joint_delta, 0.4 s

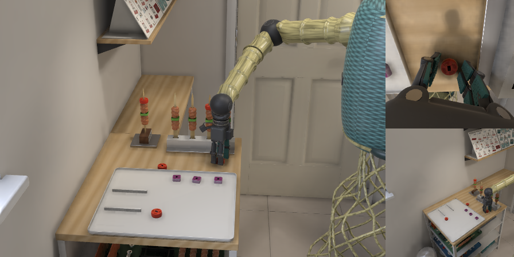R joints 77 38 72 108 71 69 87, 633 -92 26, 0 0 -100, -20 -98 0, 50. Torso joints 820. Base. Camera 287 1757 1049, 22 -88 -43, -97 -24 0

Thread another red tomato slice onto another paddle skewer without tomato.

R499499499499499498500477 B500500500
